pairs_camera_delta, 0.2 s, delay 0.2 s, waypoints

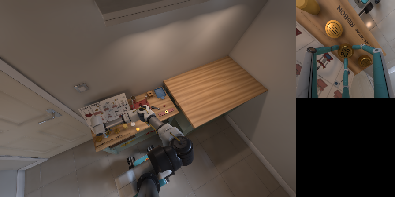R -388 320 1153, -1 49 87, -74 58 -33, 52, tips 0 -32 198, 28 17 199, -28 17 199. Camera 1212, 0 -49 -87

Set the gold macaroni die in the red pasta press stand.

position x=+85 y=-45 z=-37 rotation rx=+0.2 ry=+2.7 rz=+4.8 grip=-15 thumb thumb_x=+0 thumb_y=+19 thumb_z=-4 index index_x=-24 index_y=-15 index_z=-8 middle middle_x=+23 middle_y=-14 middle_z=-8
